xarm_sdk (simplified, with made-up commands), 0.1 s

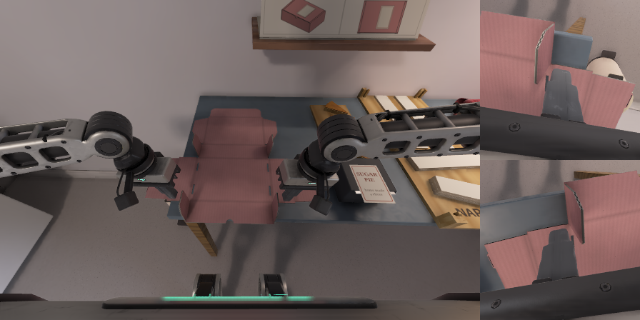R 313 -121 76, -1 19 -98, -8 98 19, 0. L 320 174 75, -2 -19 -98, 13 97 -19, 0. Base. Head 0 53. Camera 113 0 490, 60 0 -80, 0 -100 0
right.set_servo_cartesian([312.5, -120.9, 75.7, 168.8, 0.4, -175.5])
right.set_gripper_position(0)
left.set_servo_cartesian([320.0, 174.5, 74.7, -169.0, 0.3, 172.5])
left.set_gripper_position(0)
base.move(0.0, 0.0, 0.0)
head.move(-0.1, 53.0)

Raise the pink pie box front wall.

right.set_servo_cartesian([343.1, -119.0, 81.4, 171.8, 0.2, -173.7])
left.set_servo_cartesian([349.9, 170.5, 80.6, -172.0, -0.2, 171.0])
left.set_gripper_position(4)
